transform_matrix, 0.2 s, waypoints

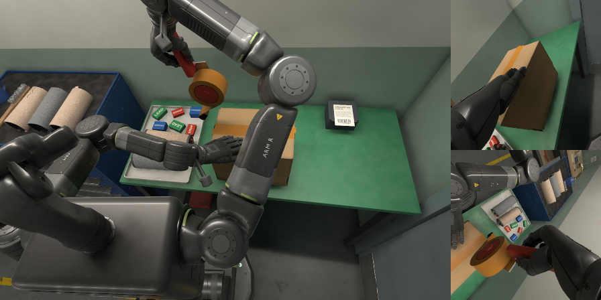R 457 -108 527, 35 -40 -84, 6 91 -41, 15, tips 20 29 124, 22 61 125, 5 58 125, -11 32 104, -14 24 82. L 296 -190 213, 6 -8 -100, -62 78 -10, 29, tips 56 -104 75, 27 -143 96, 5 -152 103, -17 -145 98, -39 -123 85. Base. Camera -99 -290 945, 53 12 -84, 4 -99 -12
right matrix: -0.934 0.062 0.351 0.457 -0.091 0.910 -0.403 -0.108 -0.345 -0.409 -0.845 0.527; gripper: 0.015; thumb: 0.020 0.029 0.124; index: 0.022 0.061 0.125; middle: 0.005 0.058 0.125; ring: -0.011 0.032 0.104; little: -0.014 0.024 0.082
left matrix: -0.786 -0.616 0.060 0.296 -0.619 0.782 -0.075 -0.190 0.000 -0.096 -0.995 0.213; gripper: 0.029; thumb: 0.056 -0.104 0.075; index: 0.027 -0.143 0.096; middle: 0.005 -0.152 0.103; ring: -0.017 -0.145 0.098; little: -0.039 -0.123 0.085
base: 0.000 0.000 0.000

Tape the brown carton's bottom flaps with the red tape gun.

right matrix: -0.930 0.240 0.280 0.460 0.134 0.928 -0.348 -0.160 -0.343 -0.286 -0.895 0.520; gripper: 0.000; thumb: 0.015 0.065 0.107; index: 0.020 0.039 0.116; middle: 0.004 0.049 0.121; ring: -0.011 0.031 0.103; little: -0.010 0.023 0.077
left matrix: -0.782 -0.623 0.032 0.295 -0.624 0.781 -0.040 -0.188 0.000 -0.051 -0.999 0.212; gripper: 0.013; thumb: 0.055 -0.104 0.075; index: 0.026 -0.143 0.097; middle: 0.004 -0.137 0.117; ring: -0.018 -0.144 0.099
